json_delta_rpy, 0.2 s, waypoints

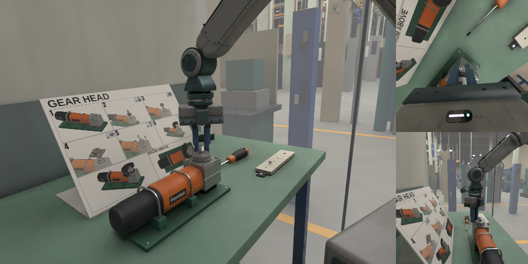R 521 221 103, 0 3 -100, -41 -91 -2, 16. Base. Camera -9 522 313, 85 -47 -25, -50 -87 -6

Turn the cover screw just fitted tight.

{"arm": {"position": {"x": 0.8, "y": -13.7, "z": -1.2}, "rotation": {"roll": -1.4, "pitch": 0.2, "yaw": -0.5}, "grip": 0.11}, "base": {"forward": 0.0, "left": 0.0, "turn_left": -0.1}}
